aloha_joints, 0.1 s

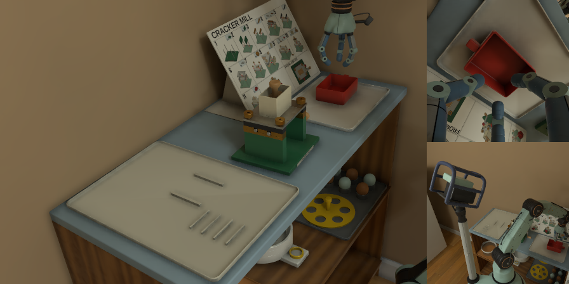R joints 53 32 89 12 58 -142, 327 -418 119, 2 8 -100, 13 99 8, 42, tips 0 -29 146, 25 14 147, -25 15 146. Torso joints 279. Base. Camera 301 1037 713, 26 -82 -52, -97 -25 -9
[0.925, 0.562, 1.549, 0.201, 1.008, -2.473, 0.30, 0.000, -0.029, 0.146, 0.025, 0.014, 0.147, -0.025, 0.015, 0.146, 0.279, 0.000, 0.000, 0.000]

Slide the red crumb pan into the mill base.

[0.986, 0.643, 1.466, 0.213, 1.020, -2.391, 0.30, 0.000, -0.029, 0.146, 0.025, 0.015, 0.146, -0.026, 0.014, 0.146, 0.279, 0.000, 0.000, 0.000]
